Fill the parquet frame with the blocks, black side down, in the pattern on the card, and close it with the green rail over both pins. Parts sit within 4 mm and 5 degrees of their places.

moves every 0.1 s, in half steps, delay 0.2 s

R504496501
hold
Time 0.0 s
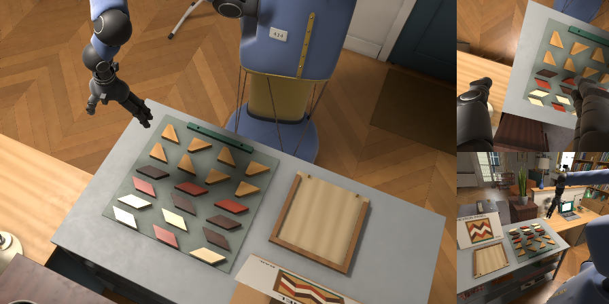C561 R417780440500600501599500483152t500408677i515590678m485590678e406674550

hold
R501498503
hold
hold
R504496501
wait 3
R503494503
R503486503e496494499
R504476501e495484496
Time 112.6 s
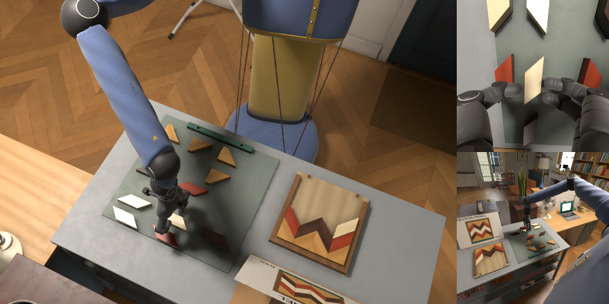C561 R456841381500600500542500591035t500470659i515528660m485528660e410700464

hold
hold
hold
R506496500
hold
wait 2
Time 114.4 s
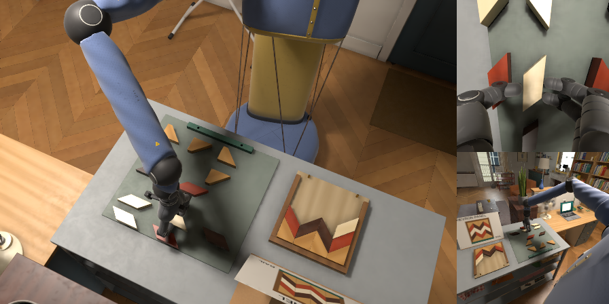C561 R456848381500600499542501591035t500470659i515528660m485528660e411704463

Rt500499500i500499500m500499500
Rt500501498i500498499m500498499
Rt500502498
R504494501t500502498
R504478501t500503498i500498499m500498499
R506458502t500503498i500497499m500497499
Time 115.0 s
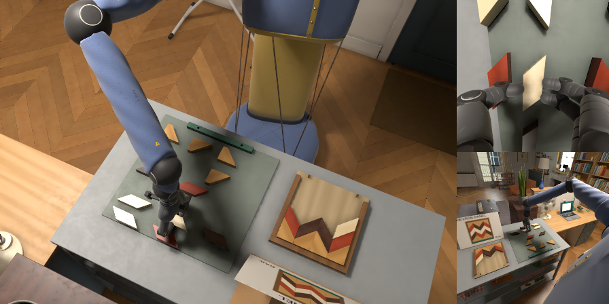C561 R456848381500600500542500591029t500473659i515525660m485525660e411704463

R518450503500502500500t500504498
R533456504500504500500e512478492
R559474504502510501500t500505498i500496499m500496499
R584488500502514501500
R604500502500518500500
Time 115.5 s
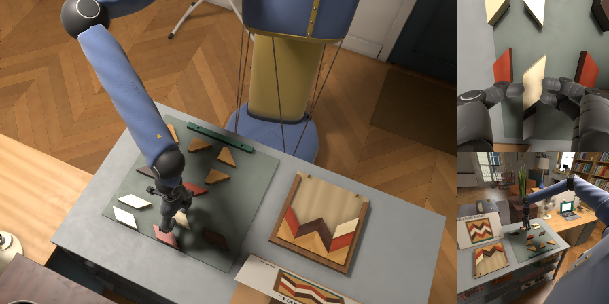C561 R460839381500600499543501590028t500474658i515525660m485525660e411699463

R620498502500520500500e552516456
R625496504500520500500t500506498i500495498m500495498e562512451
R630496503500520500500e566516451
R627498504500522500500e573522449
R628496503500522500500
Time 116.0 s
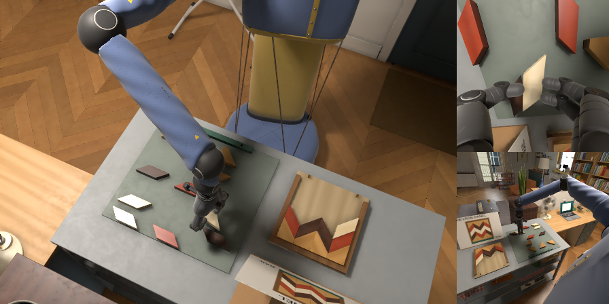C561 R489838381500600499558501581028t500474659i515525660m485525660e424701452

R628498503500522500500
R628500503501520498500
R628496503501520498500e590522458
R630496503500522500500e591514458
R630496503498522499500
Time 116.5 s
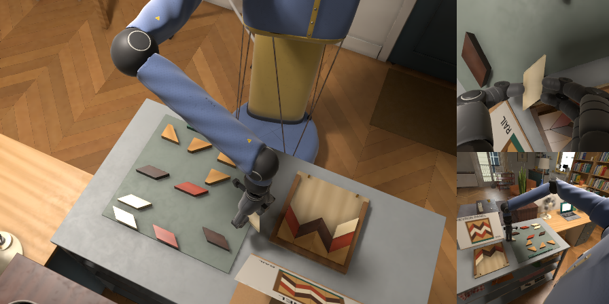C561 R524838381500600500574500567028t500474659i515525660m485525660e445707439

R630498503498522499500
R627500504500522500500e602520469
R625498504500520500500
R620498502498518499500
R608500504498518499500
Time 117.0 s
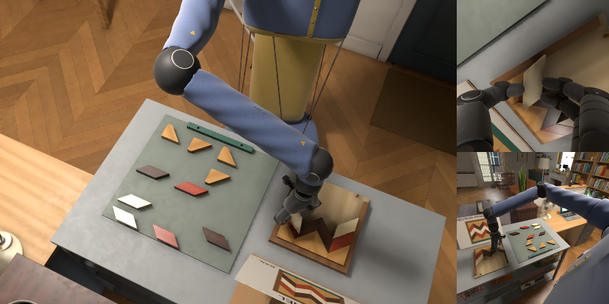C561 R559838381500600500587500550028t500474659i515525660m485525660e473711429

R587498504498514499500
R561498502500510500500e568478492
R538498502500506500500
R519496501
R506500502
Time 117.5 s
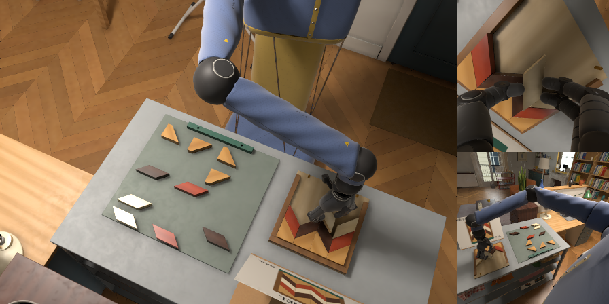C561 R585838381499600500593500536028t500474659i515525660m485525660e496712425

R502502501
R501502503498502499500
hold
R502498501500500500500
R502498501
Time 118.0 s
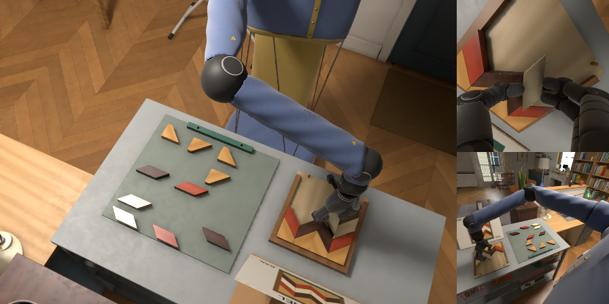C561 R588839381500600500594500535028t500474659i515525660m485525660e498712425

hold
hold
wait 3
R499498502
hold
hold
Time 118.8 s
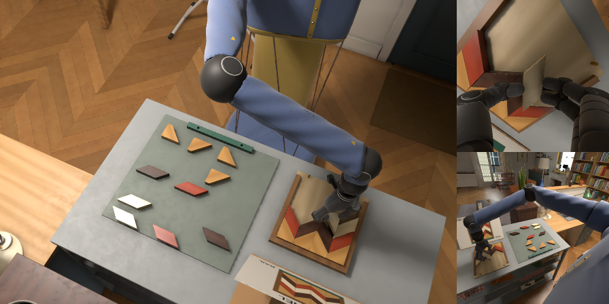C561 R588839381500600500594500535028t500474659i515525660m485525660e498712425

hold
R502500501
R501504498
R501506498
R503506499
R504512500
R503516497
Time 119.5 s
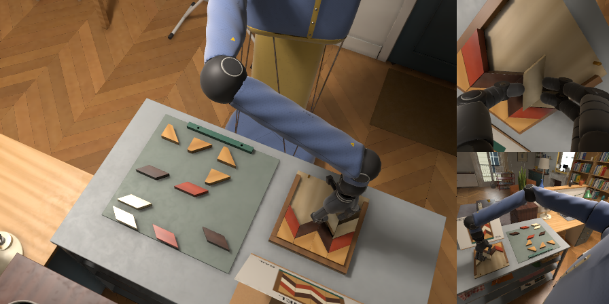C561 R587840381500600500594500535028t500474659i515525660m485525660e498713425

R502516494
R500514494
R501510496
R501504498
hold
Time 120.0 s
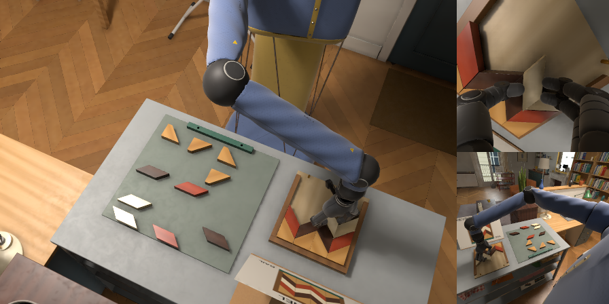C561 R587845379500600500594500535028t500474659i515525660m485525660e500716425

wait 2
Rt500503499i500497499m500497499
Rt500500499i500499500m500499500
Rt500498500i500502500m500502500
Rt500497500i500503500m500503500
Rt500496500i500504500m500504500
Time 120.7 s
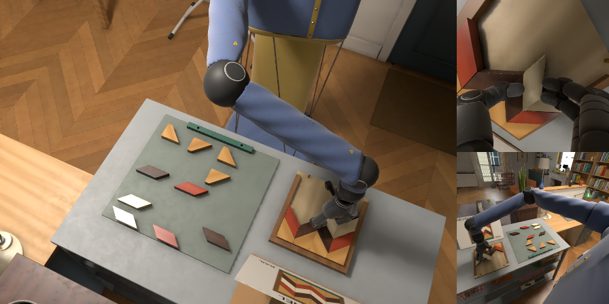C561 R587845379500600500594500535028t500474659i515524660m485525660e500717425

Rt500498500
hold
hold
R499488502
R492468503500498500500
R474460505500496500500
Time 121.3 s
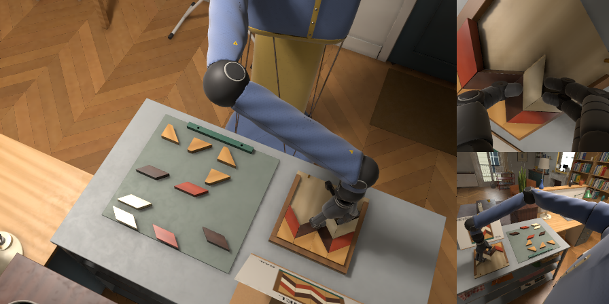C561 R587845379500600500594500535036t500470659i515528661m485528661e500717425

R445466509500492500500
R415478510500488500500
R392490514502486501500e409476514
R378498515502484501500e402474520
R376498514500484500500
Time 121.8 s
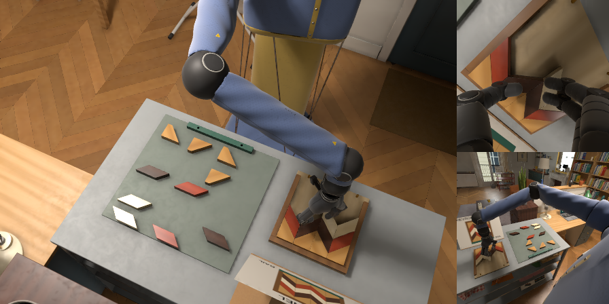C561 R572838380500600499591501542036t500470659i515528661m485528661e487710427

R378498517502484501500
R376496516502482501500
R376498514502482501500e409482535
R378498515501484503500
R378498515499484502500
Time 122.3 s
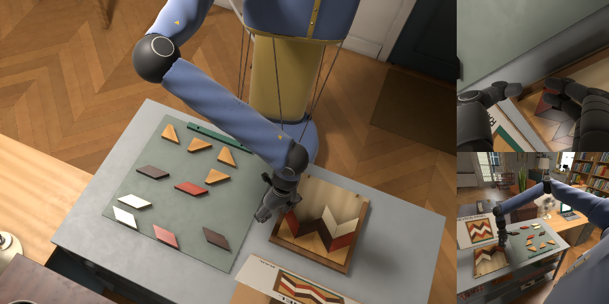C561 R537838384500600500583500556036t500470659i515528661m485528661e457705434

R376498514500484500500e410488549
R376496514500484500500e416484551
R376496514502484501500e422488551
R376498516502484501500e426492553
R378496515499482502500e426488557
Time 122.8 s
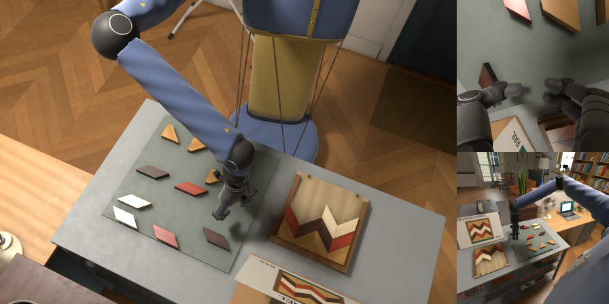C561 R502838388500600499573500569036t500470659i515528661m485528660e432699447

R378496515499482502500e433492556
R376496514499484502500e434494558
R376496514500484500500e441492557
R378498515502484501500e437512561
R378496515499484502500e436528565
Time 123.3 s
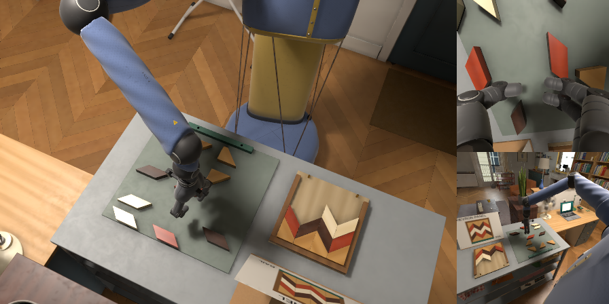C561 R467838392500600499560501580036t500470659i515528661m485528660e411695464

R376498516499484502500
R381500514499484502500
R392502512499486502500e463522546
R417508510499488502500e471532536
R443514510501492503500e484526519
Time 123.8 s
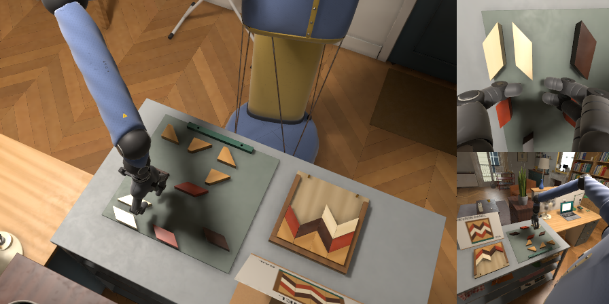C561 R433838395500600499547501588036t500470659i515528661m485528660e395698481

R470510505
R491502501499498502500
R504500501
hold
hold
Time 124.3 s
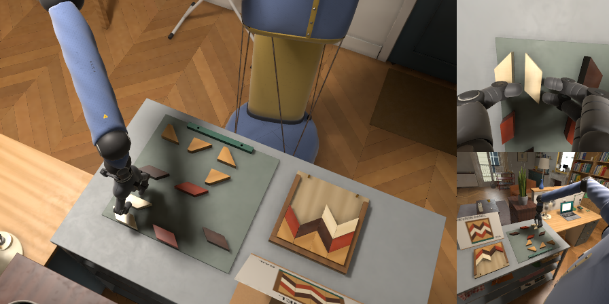C561 R421841397500600500542501591036t500470659i515528661m485528660e390702487

R501498503
hold
R502504501
R502514501
R503522503500502500500
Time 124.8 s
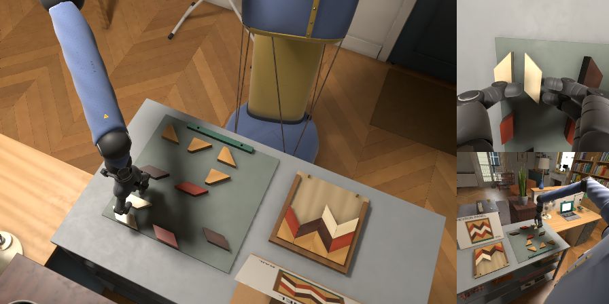C561 R421842397499600499542501591036t500470659i515528661m485528660e390702487

R502524501
R502518501
hold
R502498501
R502496501
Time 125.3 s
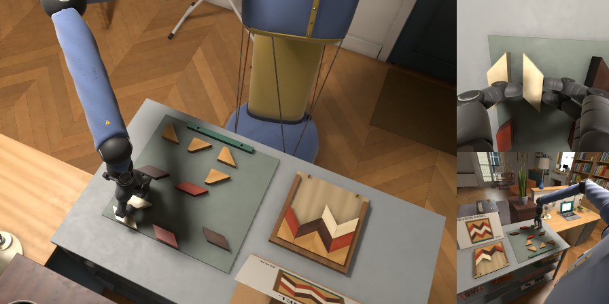C561 R421848397500600500542500591036t500470659i515528661m485528660e391706486

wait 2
Rt500506500i500495500m500495500
Rt500507500
Ri500494500m500495500
Rt500500499i500499499m500499499
Rt500501498i500498498m500497498
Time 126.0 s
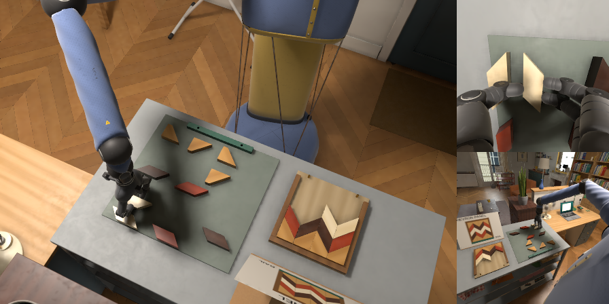C561 R421848397500600499542501591030t500473659i515526661m485526661e391706486

Rt500502497i500498498
R504494501t500503498
R504478501i500498500
R506460502
R516452502500498500500t500504499
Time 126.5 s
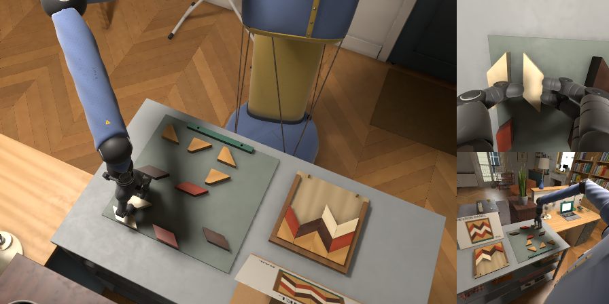C561 R421848397500600500542501591029t500473658i515525659m485525660e391706486

R532452502500494500500i500497499m500497499
R555470498500492500500t500505498i500496498m500496499e518484477
R577490496502490501500i500495498m500495499
R599498494502486501500t500506497
R612496494500484500500
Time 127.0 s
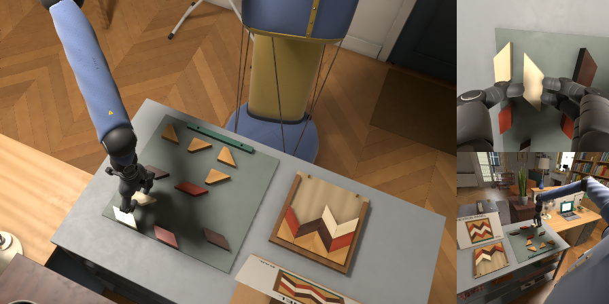C561 R428838397500600499539501592028t500474659i515525660m485525660e392700486

R619496497500482500500e542502448
R626496497500482500500e551498441
R626496496500482500500e556500438
R624498495501480498500e555506442
R625498493501482498500e559508442
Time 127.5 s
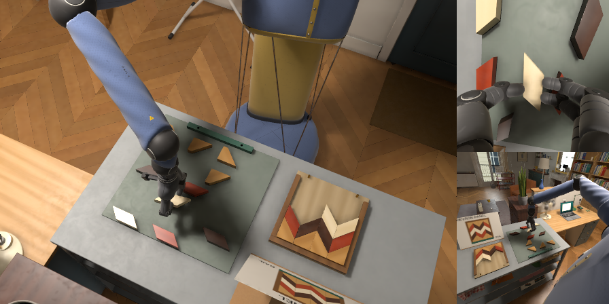C561 R459838394499600499525501597028t500474659i515525660m485525660e403699472

R624498495500482500500e566506440
R624496495500482500500e570504441
R624494495501482498500
R624496495501482498500
R623498494500482500500
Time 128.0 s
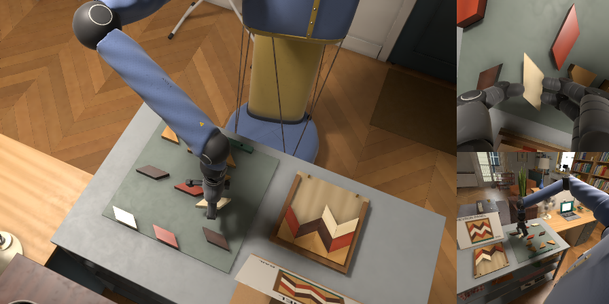C561 R493838392500600499507501600028t500474659i515525660m485525660e421700455

R624498495498482499500e589504447
R626498496498482499500
R624496495498482499500
R624498495500482500500
R623496494500482500500
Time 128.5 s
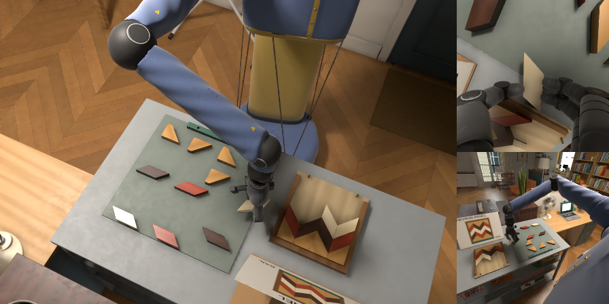C561 R527838390500600499489501599028t500474659i515525660m485525660e445701440

R623496492498482499500e604504465
R615500496498482499500
R604500498500484500500
R581500497500488500500
R556498498498492499500
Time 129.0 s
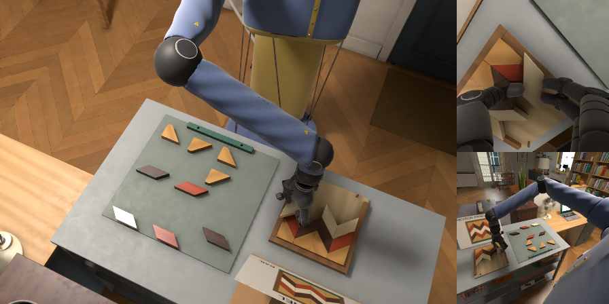C561 R561838388500600500472500596028t500474659i515525660m485525660e473702429

R534498500498496499500
R517498500
R508500501
R504500501
R501500503
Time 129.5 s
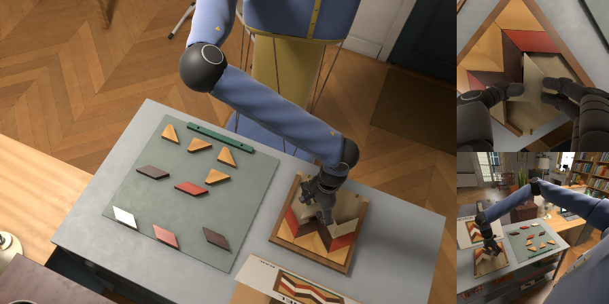C561 R574838387500600499466501594028t500474659i515525660m485525660e486704427

R501500503500498500500
hold
R504498501
hold
hold
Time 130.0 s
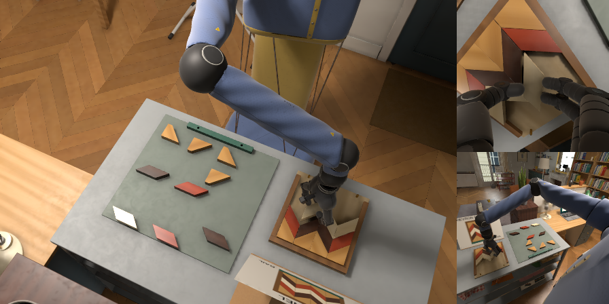C561 R575839387500600499465501594028t500474659i515525660m485525660e486704427

R506500502
R508504501
R506506502
R504506501
R503510499
R504516495
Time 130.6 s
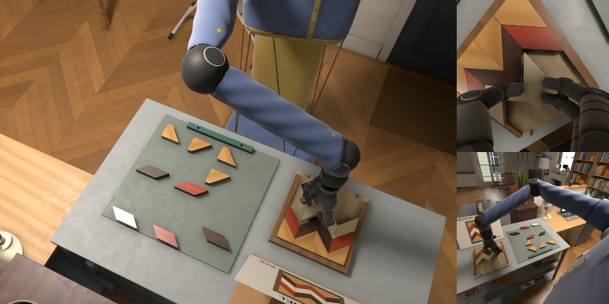C561 R575840387500600500465501594028t500474659i515525660m485525660e487705427

R503518493
R500514494
R501508496
R501504496
hold
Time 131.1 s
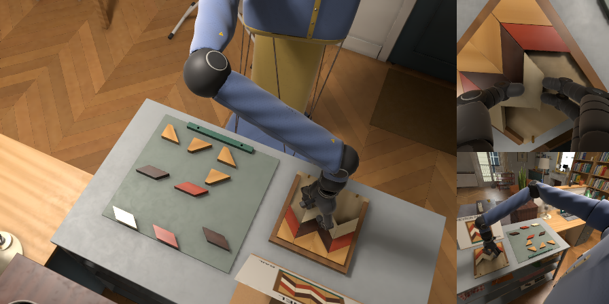C561 R575845386500600500465500594028t500474659i515525660m485525661e488708426

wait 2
Rt500502499i500497499m500497499
Rt500499500i500499500m500499500
Rt500498500i500502500m500502500
Rt500497500i500503500m500503500
Rt500497500m500504500
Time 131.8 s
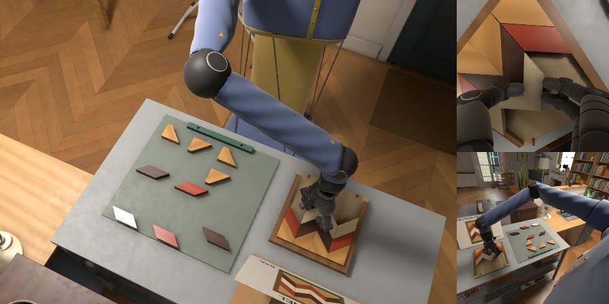C561 R575845385500600500465500594028t500474659i515525660m485525661e488709426

Rm500502500
hold
Rm500500499
R499488502
R495470502
R476462501500504500500
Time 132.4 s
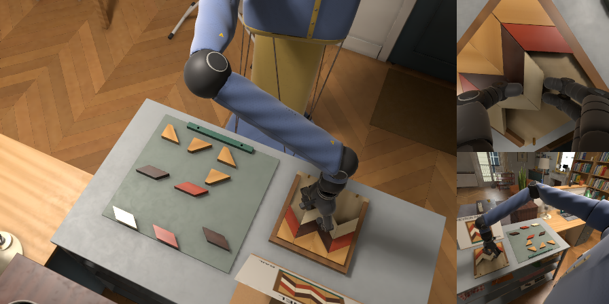C561 R575845385500600499465501594035t500471658i515528660m485528661e488709426

R450466502500508500500e456474509
R420478501500512500500
R395488500500514500500
R382498499502516501500
R380498498502518501500
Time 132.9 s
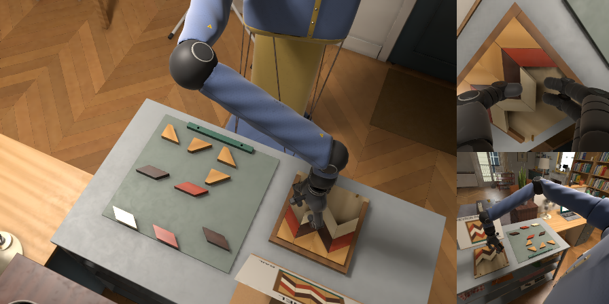C561 R564838385500600499470501595035t500470658i515528660m485528660e477702429

R380498500500518500500e405498534
R382496499500518500500e408494537
R382496499500516500500e416496538
R380498500502516501500
R380498500502518501500
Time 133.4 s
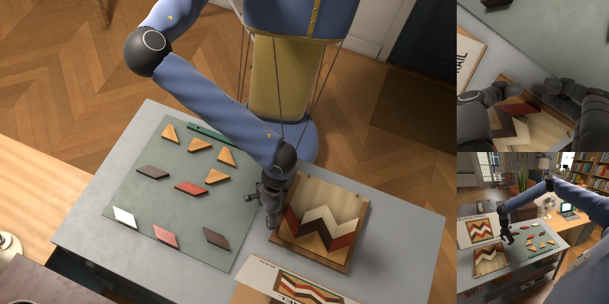C561 R530838384501600499487501599035t500470658i515528660m485528660e450701438

R380498500499518502500
R380496498499518502500e428498547
R380496498500518500500e435500545
R380496500500516500500e436500548
R380498500499516502500
